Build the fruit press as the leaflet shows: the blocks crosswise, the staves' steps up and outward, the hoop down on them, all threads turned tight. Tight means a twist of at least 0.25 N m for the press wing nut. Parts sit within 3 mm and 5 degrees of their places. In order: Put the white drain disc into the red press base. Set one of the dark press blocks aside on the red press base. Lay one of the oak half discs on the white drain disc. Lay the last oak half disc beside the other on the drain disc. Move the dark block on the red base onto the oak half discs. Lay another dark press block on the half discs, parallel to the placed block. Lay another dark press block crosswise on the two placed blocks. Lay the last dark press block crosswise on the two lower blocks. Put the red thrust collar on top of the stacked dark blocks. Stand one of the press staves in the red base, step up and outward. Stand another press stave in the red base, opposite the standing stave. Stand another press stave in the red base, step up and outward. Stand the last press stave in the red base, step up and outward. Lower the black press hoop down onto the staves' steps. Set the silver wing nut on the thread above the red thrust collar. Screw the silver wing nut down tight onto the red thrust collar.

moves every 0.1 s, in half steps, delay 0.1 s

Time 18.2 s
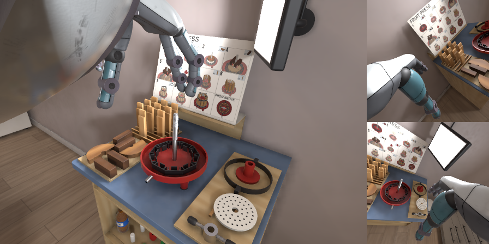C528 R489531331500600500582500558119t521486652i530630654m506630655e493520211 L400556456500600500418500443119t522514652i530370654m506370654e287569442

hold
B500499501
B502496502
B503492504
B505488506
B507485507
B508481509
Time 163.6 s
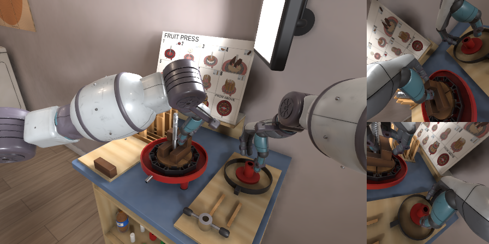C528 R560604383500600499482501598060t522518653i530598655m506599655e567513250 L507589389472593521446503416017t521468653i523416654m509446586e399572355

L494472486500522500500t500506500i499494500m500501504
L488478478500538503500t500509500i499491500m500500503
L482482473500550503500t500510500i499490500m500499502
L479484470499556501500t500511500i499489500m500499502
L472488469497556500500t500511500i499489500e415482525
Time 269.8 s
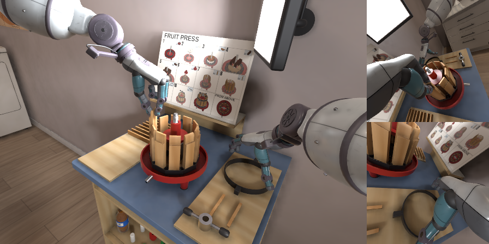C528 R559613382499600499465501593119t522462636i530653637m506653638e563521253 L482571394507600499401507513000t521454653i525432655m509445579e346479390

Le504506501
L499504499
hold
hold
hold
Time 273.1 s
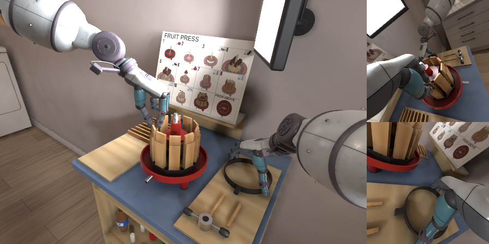C528 R559619382500600499465501593119t521469642i530645644m506645646e561525254 L482579394508600498401508511000t521457653i525431655m509444578e348482390

Rt500499498i500496501 Lt500503500i499497500
Rt500507503i499492503m500497500 Lt500506500i499492499m500501504
Rt500513507i499490504m500495501 Lm500504506
Ri499490504 Lt500503500i499495500m500501506
Rt500511505i500488505m500494502 Lt500499500m500502506
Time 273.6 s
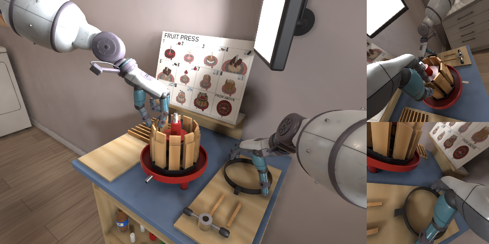C528 R559620382500600499464501593119t522469642i530642645m506642646e561525254 L482580394508600498401508511007t521462653i524423654m509447583e349482390

Rt500512505i500487506m500493503 Lm500499508
Li500501500
Rt499510504
Lm500499502
Rt498508503i499485506m500491502
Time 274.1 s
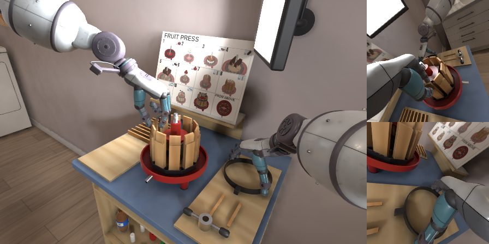C528 R559619382499600500465500594119t522471644i530643646m506642648e562525254 L482580394508600498401508511006t521461653i523423655m509446592e348482390

Lm500500501
hold
L500498500
L499484501
L490468505501496501500
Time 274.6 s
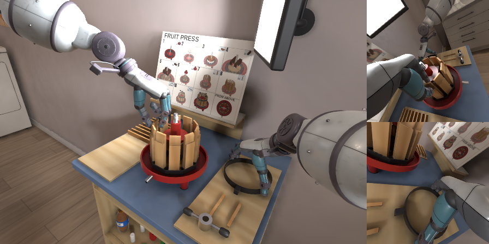C528 R559619382499600500465500593119t522471644i530643646m505642648e562525254 L482579394508600498401508511006t521461653i523423655m509446593e348482390

Rt497507502i500484505m501491502 L464458513500488506500
L435458524500482508500
L409482534500482506500e421484474
R499498499i499486505 L394510539500486506500e414502470
R496484499 L389530542500490506500e412520466
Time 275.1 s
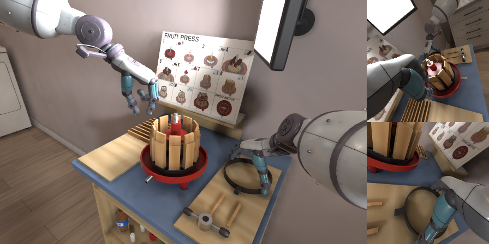C528 R559619382499600499465500593119t521472644i531643645m506643647e562525254 L463572401503600500400503498006t521461653i523423655m509446593e331478384

R491464495t498506502i499485506 L391532542500492503500e419524464
R477432481 L400530538500494503500e425520464
R459416462t498505501i499483506 L408530532500494503500e436520466
R448398456 L432520524500496503500
R444390454e532426448 L455512516500498503500
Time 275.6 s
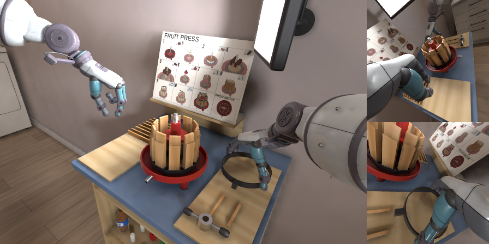C528 R553605377500600499465501594119t522472644i531643646m506642648e569512245 L439579410501600500400501492006t521461653i523423655m509446593e312483375

R439396455i499485505m500490502e526430454 L478510507
R435398462e521436462
R427398474e513442480
R417404487499500501500e506448497
R407410510t497504501i500484506e497454524
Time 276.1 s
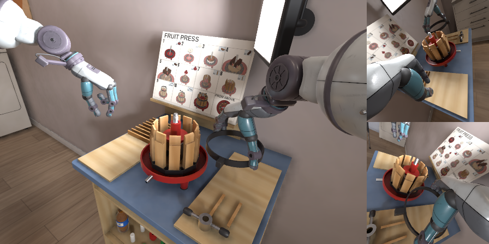C528 R535577367500600500465500594119t522472644i530643645m506643647e574495236 L435581412500600500400500491006t521461653i523423655m509446593e310484374

R401422529e488460549
R397444550e478472575
R398460567e469480591
R404488575e462492598
R415510572i499483506m501489503e457504591
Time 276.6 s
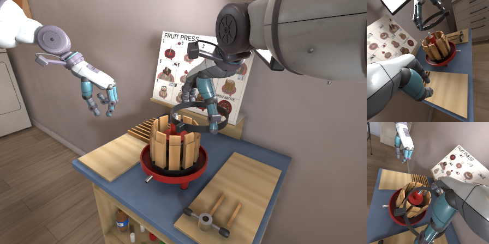C528 R506562381500600499465501594119t522472644i531643646m506643647e567488257 L435581412500600500400500491006t521461653i523423655m509446593e310484374

R441534552e468520565 L500500500
R469546528e480528536
R490552508e491530513
R501536501e496520502
R503518497
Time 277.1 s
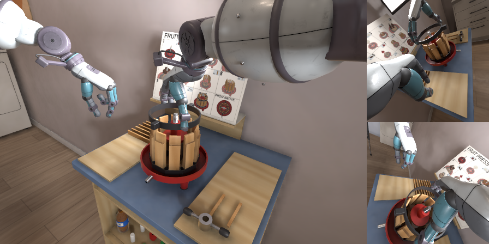C528 R497571389500600499465501594119t522472644i531643646m506643648e562494267 L435581412500600500400500491006t521461653i523423655m509446593e310484374

hold
hold
hold
R500500500
hold
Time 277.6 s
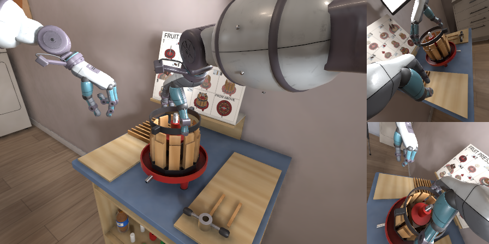C528 R497573388500600499465501594119t522472644i531643646m506643648e562495267 L435581412500600500400500491006t521461653i523423655m509446593e310484374

hold
L501500499
Rt499504502i499482507
L499500499
hold
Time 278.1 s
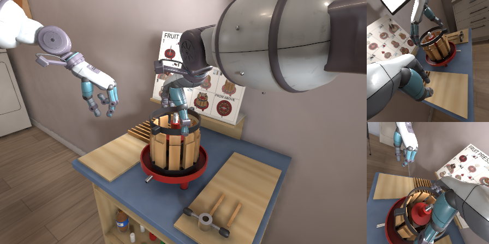C528 R498573389500600499465501594119t523471644i531642646m506642648e562495267 L435581411500600500400500491006t521461653i523423655m509446593e310484374

hold
R501504499
R501510499500500503500
R501514499
R500514500501500501500
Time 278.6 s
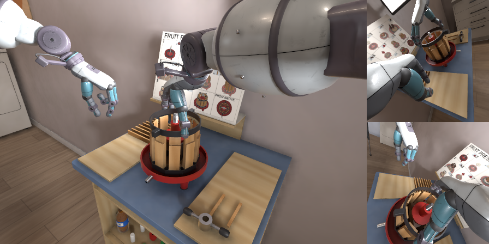C528 R498576388499600500465500594119t523471644i531642647m506641648e562497266 L435581411500600500400500491006t521461653i523423655m509446593e310484374

R500512500
R500514500
R500518500
R500520497
R501518499
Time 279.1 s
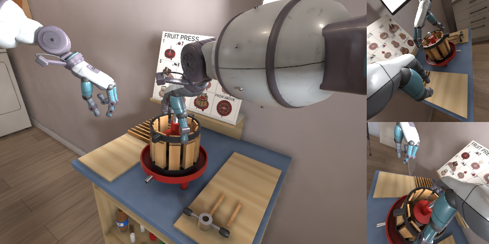C528 R498581388499600500465500594119t523471644i531642647m506641648e562500266 L435581411500600500400500491006t521461653i523423655m509446593e310484374

R500514500t498505502i499487505m500493502
R500508500t499501501i500496502m500498501
Rt500499500i500500499m500500499
Rt499499499i500500499m500500499
Rt500499499m500500499
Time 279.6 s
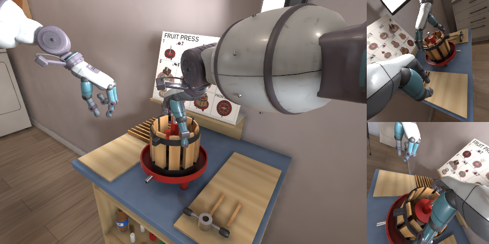C528 R498582388499600500465500594119t523469643i531644645m506643647e561501266 L435581411500600500400500491006t521461653i523423655m509446593e310484374

Rt499499499i500501500m500501500
Rt497497498i500502498m500503498
Rt499493495i499507494m500508493
Rt497495494i499508492m500508493
Rt500497496i499505495m500505495
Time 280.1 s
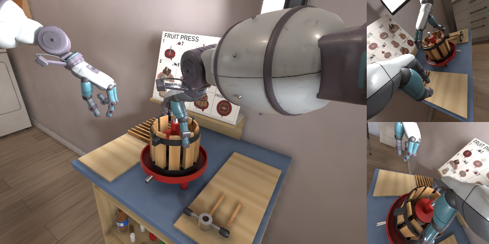C528 R498582388499600500465500594119t521462638i530650640m506650641e561501266 L435581411500600500400500491006t521461653i523423655m509446593e310484374

R500498500t501501500i500501499
R500492500t501501502i500499501
R500482500e501484501
R500468500t500501501e503474500
R501458499500504500500t500502501i500499501m500498501
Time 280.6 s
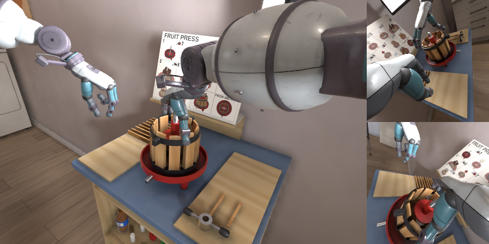C528 R498578388499600500465499594119t521463639i530651639m506652640e562498266 L435581411500600500400500491006t521461653i523423655m509446593e310484374

R505464491499516499500t500506503i500495504m500495504
R512474484499530499500t500509505i500492507m500492507
R515482481500538500500t500511506i500490508m500490508
R515486481500540500500i500489508m500489508
R515490481500540500500t500505503i500489507m500489507e508496488
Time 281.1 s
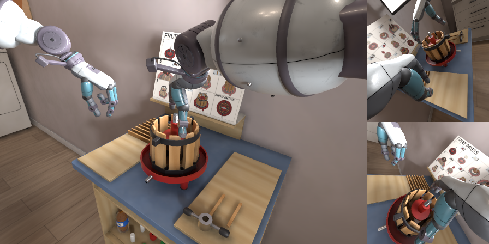C528 R501571384499600500492500600119t521475645i530640648m506640649e564495262 L435581411500600500400500491006t521461653i523423655m509446593e310484374

R515490481500540500500t500503502i500488506m500489505
R515492481499540499500t500505503i500489505m500489503
R515490481499542499500t500507504i500489502m500489501
R517492478499542499500t500508504i500490501m500490500e500498500
R520494475499540499500t500509504i500491500m500490500e501496499
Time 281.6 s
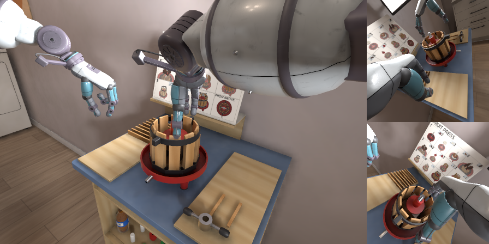C528 R506569378499600500534500594115t521485651i530620655m506621654e565495260 L435581411500600500400500491006t521461653i523423655m509446593e310484374

R528498466499538499500t500510503i500492500m500490501e505500488
R535510453497536500500t500510502i500491500m500489501e512506475
R540524442497524500500t500508500i500490500m499489500e517510458
R538538437t500508500i500489500m499489500e522516444
R533548438t500509500i500489500m500489500e521522441
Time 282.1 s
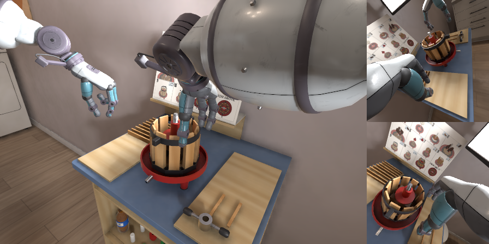C528 R515573366499600500554500584088t521498653i530607655m506606655e569497251 L435581412500600500400500491006t521461653i523423655m509446593e310484374

R523562437499500499500t500510500i500489500m500489500e517528445
R514566440t500511500i500489500m500489500e513530450
R509562446500500500500t500511500i500495500m500495500e509530454
R505570445t500511500i500495500m500496500e507534457
R503568446t500511500e505534459
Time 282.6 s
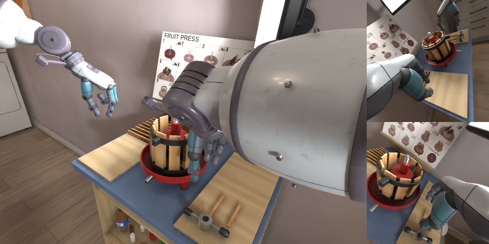C528 R518592348500600500554500584056t521516653i530593655m506592655e572506237 L435581411500600500400500491006t521461653i523423655m509446593e310484374

R505566447t500505500i500499500m500499500e504532460
R503564449t500503500i500496500m500498500e503532462
R504554457i500499500m500500499e501528466
R503542467t500504500m500501500e499520475
R502530477t500505500i500499500m500499500e499512483
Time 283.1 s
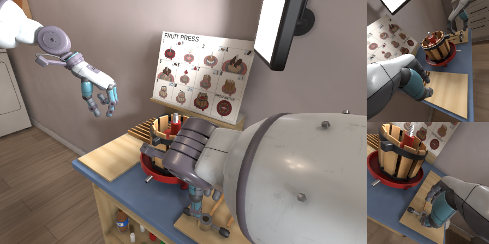C528 R519605338500600500554500584049t521521653i530590655m506591654e573514228 L435581411500600500400500491006t521461653i523423655m509446593e310484374

R501518487t501510499i500495499m500497500
R498510493t500501500i500501500m501500500
Rt500499500m500502500
R500500500m500502500
hold
